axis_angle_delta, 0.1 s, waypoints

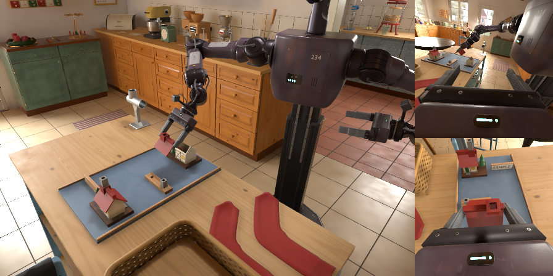R 511 -392 171, 67 -25 -70, -30 -95 5, 87. L 312 195 318, -4 -100 -7, -100 4 6, 110. Base. Camera 1241 212 712, -75 -44 -50, -51 86 1

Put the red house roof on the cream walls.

right position: -4.9 0.0 -0.5; rotation: -0.49 0.28 0.82 1.7; gripper: 7.9
left position: 0.0 0.1 0.0; rotation: 0.34 -0.65 0.68 0.1
base: 0.0 0.0 0.0
